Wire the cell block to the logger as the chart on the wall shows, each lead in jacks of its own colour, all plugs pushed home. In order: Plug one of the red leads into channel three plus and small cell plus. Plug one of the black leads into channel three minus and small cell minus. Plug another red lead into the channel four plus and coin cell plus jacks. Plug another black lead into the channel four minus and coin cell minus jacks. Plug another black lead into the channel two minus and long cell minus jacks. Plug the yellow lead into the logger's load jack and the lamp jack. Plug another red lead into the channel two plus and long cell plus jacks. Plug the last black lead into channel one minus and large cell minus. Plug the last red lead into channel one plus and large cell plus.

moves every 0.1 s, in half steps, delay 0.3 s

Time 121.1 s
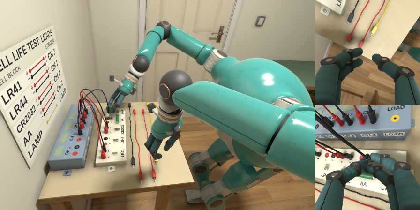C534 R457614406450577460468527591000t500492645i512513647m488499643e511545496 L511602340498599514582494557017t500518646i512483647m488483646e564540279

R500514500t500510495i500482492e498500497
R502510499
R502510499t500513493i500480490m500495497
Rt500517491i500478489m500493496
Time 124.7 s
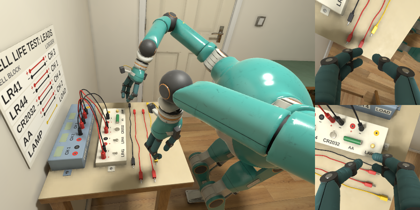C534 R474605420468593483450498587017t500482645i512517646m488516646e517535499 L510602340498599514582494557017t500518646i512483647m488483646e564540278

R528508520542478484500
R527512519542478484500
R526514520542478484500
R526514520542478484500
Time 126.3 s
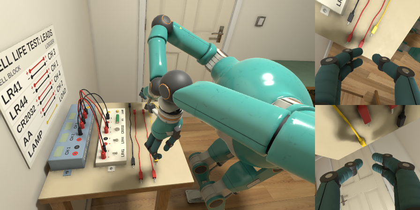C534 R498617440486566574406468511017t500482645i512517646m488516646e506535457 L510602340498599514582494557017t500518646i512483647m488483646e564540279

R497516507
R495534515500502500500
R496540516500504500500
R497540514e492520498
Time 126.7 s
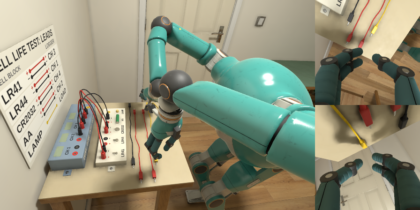C534 R499618440486566574406468511017t500482645i512517646m488516646e506535457 L511602340498599514582494557017t500518646i512483647m488483646e564540279

R498532508
R498520501
hold
R500506500
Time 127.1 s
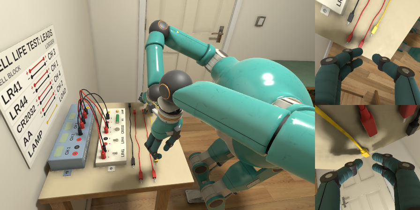C534 R498626443488566574406468513017t500482645i512517646m488516646e504540458 L510602340498599514582494557017t500518646i512483647m488483646e564540278

Rt500498501m500501501
hold
Rt500502501i500496500m500497500
Rt500503501m500495500
Rt500504501i500496500m500495500
Rt500504500i500495500m500495500
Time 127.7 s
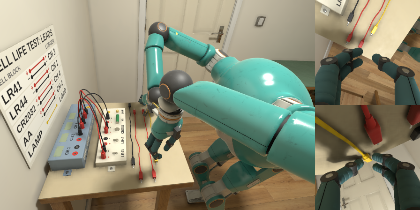C534 R498628443487566574406468512016t500484645i512517646m488517647e503542457 L511602340498599514582494557017t500518646i512483647m488483646e564540278

Rt500504500m500495500
R500504500t500499500i500501500m500495500
Ri500501500m500495500
Rt500501500i500497499m500499500
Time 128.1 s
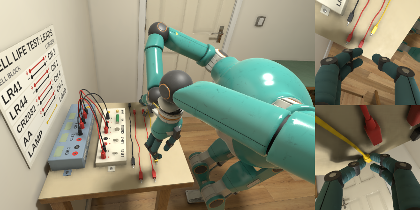C534 R498628443487566574406468512006t500489645i512513647m488511647e503542457 L511602340498599514582494557017t500518646i512483647m488483646e564540278

Rt500512495i500487495m500492495
Rt500523487i500478490m500483490
R500502500500502500500t500529481i500472485m500478487
Rt500526483i500471485m500484491
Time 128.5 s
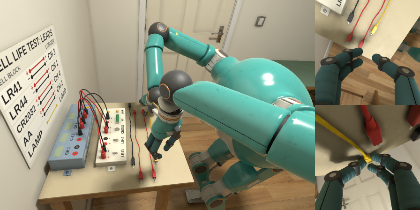C534 R498628443487566574406468512004t500490645i512514647m488507647e503542457 L511602340498599514582494557017t500518646i512483647m488483646e564540279

R500504500500500500500t500525484
Rt500524485
hold
hold
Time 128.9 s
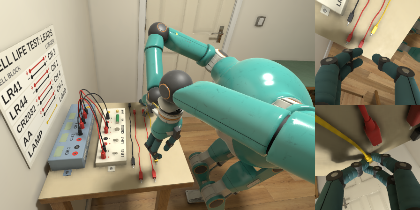C534 R497628443488566574406467513000t500494643i512514647m488498642e503542457 L511602340498599514582494557017t500518646i512483647m488483646e564540278

R500500500
R499490498
R499478498497500499500 L498502501498500501500
R501470497488502500500t500519489i500474487m500491495 L499506510487500498500
R501468495479504501500t500514493i500478490m500495497 L499512522475500497500
R501474495465506500500t500508497i500483493m500499500 L494520534462500495500
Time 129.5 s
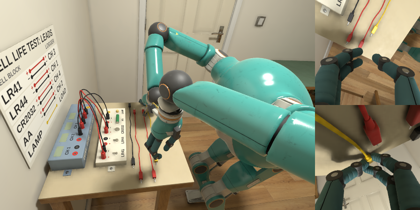C534 R497627443487566574406467513000t500494643i512513647m488498642e503541457 L510602340498599514582494557017t500518646i512483647m488483646e564540278

R501482497455508499500 L494526541454500493500
R501488497453508500500e528484597 L494526545451502492500e405474603
R501488495452508501500e532490597 L494526545451502492500e414480617
R501488495451508499500e537500601 L495528543451500492500e422490626
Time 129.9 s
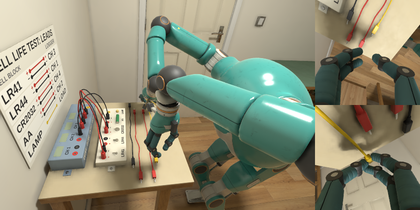C534 R498622442489574566407469519000t500494643i512513647m488499642e506536468 L510604343500600500582500557017t500518646i512483647m488483646e554537286

R502488496451508499500 L494530541451500492500
R502488496452510501500 L495530543451502492500
R502492496452510501500 L497530541454502493500
R502494496453508500500 L497526534462502495500e471520615
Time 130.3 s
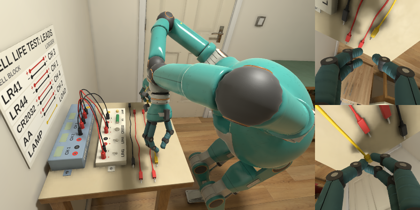C534 R498619440492595531409481536000t500493644i512513647m488500643e513534489 L509611353507591459583518553017t500518646i512483647m488483646e534533312

R501492495458506500500 L498520527469502495500e487510599
R502494496472504500500t500511495i500483493 L498510515483500499500e497502558
R502498499488502500500
R499500498496500500500
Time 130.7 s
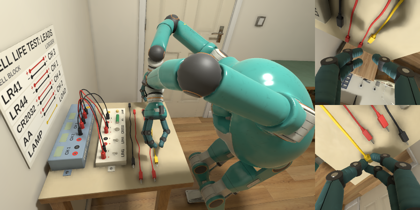C534 R499617438493600500411494546000t500493644i512513647m488500643e523539510 L508616360510573433585529544017t500518646i512483647m488483646e524538339

hold
R500500500
hold
L501502497
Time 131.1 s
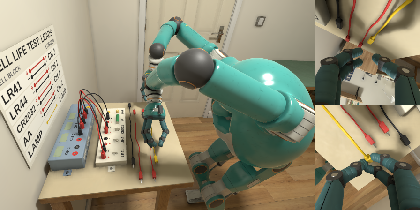C534 R499616437492598482412502548000t500493644i512513647m488500643e528542516 L508618362511565425585533541017t500518646i512483647m488483646e523539347

L502514487500502500500
L504530479500504500500
L503538475
L503540475500502500500
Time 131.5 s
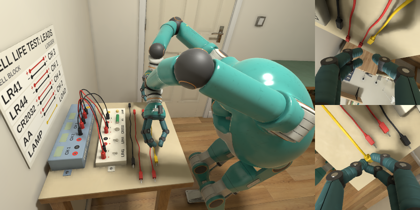C534 R499616437492598482412502548000t500493644i512513647m488500643e528542516 L508618362511566425585533541017t500518646i512483647m488483646e523538347

L502534485
L502524496500502500500
L500514500
L498508501t500501500
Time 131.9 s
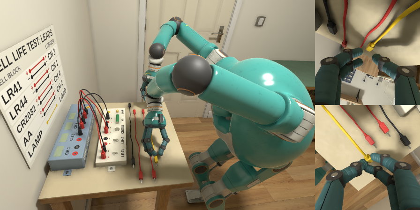C534 R499616437492598482412502548000t500493644i512513647m488500643e528542516 L508624358509566425586532539017t500518646i512483647m488483646e522542344

hold
L497506499t500503501
hold
Rt500510496i500482492 Lt500504501
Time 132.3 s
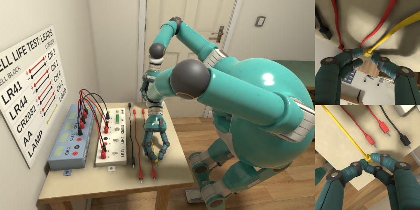C534 R499616437492598482412502548000t500493644i512513647m488500643e528541516 L509628357509565425587532538016t500516645i512483647m488483646e521544344

Lt500499501i500504500m500504500
Lt500497501i500505500m500505500
Li500505500
L499506498t500497501i500506500m500505500
R500500500 Lt500496501m500505500
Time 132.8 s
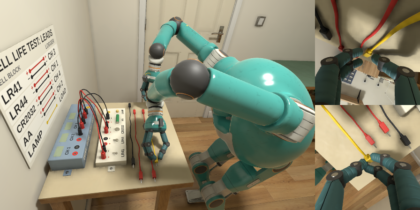C534 R499616437492598482412502548000t500492645i512513647m488500643e528542516 L509628357509565425587532538015t500516645i512484647m488484647e521544344

Lt500498500i500504499m500505500
Lt500501500i500502499m500505500
Lm500505500
Lm500505500
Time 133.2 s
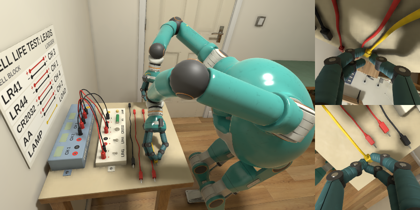C534 R499616437492598482412502548000t500492645i512513647m488500643e528542516 L508628357508565425586533538006t500511646i512487648m488490647e521544344

Lm500505500
Lt500494498i500506498m500504498
Lt500482491i500516493m500512493
Lt500471483i500525488m500520487
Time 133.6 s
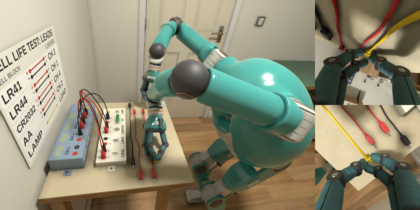C534 R499616437492598482412502548000t500492645i512513647m488500643e528542516 L508628357508565425586533538003t500511645i512487647m488496647e521544344

Lt500471481i500527486m500520487
hold
Lm500517489
hold
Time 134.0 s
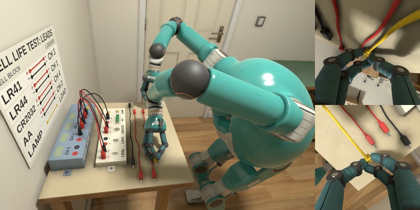C534 R499616437492598482412502548000t500492645i512513647m488500643e528542516 L508628357508565425586533538000t500507644i512487647m488502644e521544344

Lt500475483
hold
hold
L500502500
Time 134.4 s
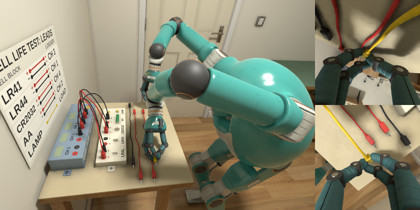C534 R499616437492598482412502548000t500492645i512513647m488500643e528542516 L508629357508565425586533538000t500505643i512486647m488503643e521544344

L500492500
R497500499 L499480503502498499500
R486492499496504500500 L494468510508494505500t500477485i500526487m500515490
R471484499489506502500 L489462521514490512500t500482490i500522491m500511494
R459478497485508502500 L482464529521482520500t500487493i500517493m500507496
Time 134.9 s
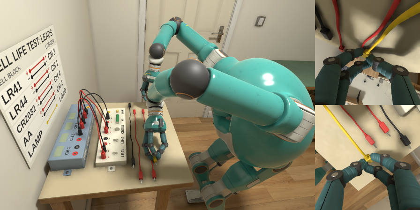C534 R499616437492598482412502548000t500492645i512513647m488500643e528542516 L508628357508565425586533538000t500505643i512486647m488503643e521544344

R449474496483512503500 L477470535529476525500t500490495i500515494m500504498e515468479
R446472495481512504500 L476474538531474528500
R443470494481512504500 L475474540532474530500i500515494m500506497
R444472496482512506500 L477476539532474530500
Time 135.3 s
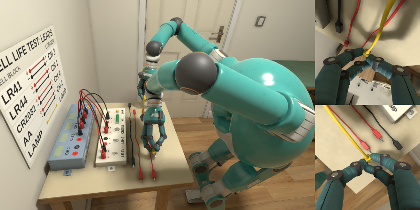C534 R493613437490596476414504551000t500492645i512513647m488500643e529542518 L506621361508574433580536549000t500506643i512486647m488502644e523538340

R445472493482510506500e502494499 L477474539532476530500
R443472494481512504500e498496497 L477474539532476530500
R443474494481512504500 L477476539531474528500
R441484495484510505500 L477478539531474528500
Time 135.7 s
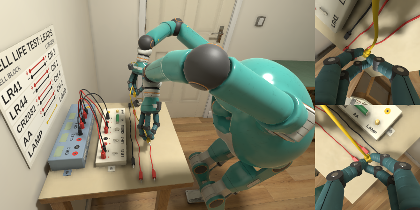C534 R482607435486593465419509557000t500492645i512513647m488500643e530543519 L501616369503587451562537569000t500506644i512486647m488501644e527532335

R439490495486508504500 L476480542532476530500
R438496493488508503500 L475486543532476530500
R438500493488508503500 L472490547534474529500e509488495
R437500491488508503500 L471494550533474527500
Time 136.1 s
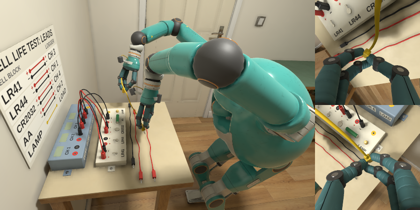C534 R467601434479586453424515563000t500492645i512513647m488500643e528543517 L495610380487596474536529589000t500506644i512486647m488501644e530528330

R436500494488508503500 L472496551531474528500t500487493i500516493m500507496
R438500493487508505500 L474500550531476528500t500489494i500515494m500506497
R441500491489508504500e477508477 L471498550532476530500e487520505
R454506481492506502500 L470498551532474530500e483526510
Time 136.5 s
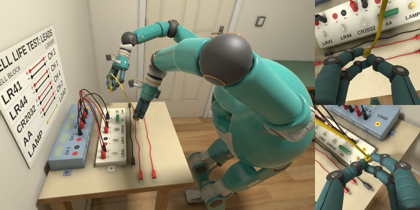C534 R453600432475581447427520566000t500492645i512513647m488500643e523546513 L488608390469595494513511599000t500506644i512486647m488501644e532526328

R468512470494504501500 L471498550531474528500t500487494i500516494m500507497
R484516470 L477498544526480524500t500488494i500514494m500506497
R493512472 L484498533520484518500
R498510480 L491500517511492510500
